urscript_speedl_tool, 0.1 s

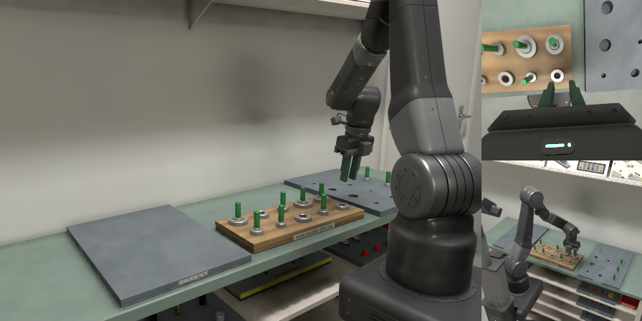R 311 297 1077, -9 99 11, 81 1 58, 29. Base. Camera 420, 0 23 97, 100 0 0

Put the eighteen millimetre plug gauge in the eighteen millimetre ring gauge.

speedl(in_tool([-0.003, 0.240, -0.001, 0.00, 0.00, 0.00]), a=5)
rq_move(188)
set_base([0.000, 0.000, 0.00])
